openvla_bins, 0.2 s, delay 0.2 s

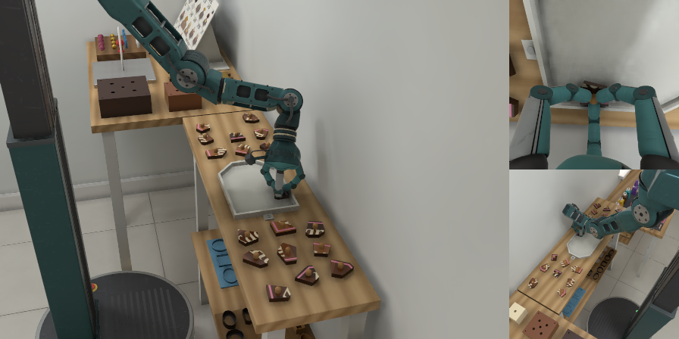R 70 61 1463, -3 84 54, 18 -53 83, 9, tips 0 -14 135, 11 6 135, -11 6 135. Base. Camera 856, 3 -84 -54

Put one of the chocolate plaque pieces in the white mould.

128 124 125 128 128 128 26 128 126 127 129 128 128 127 129 128 128 128 128
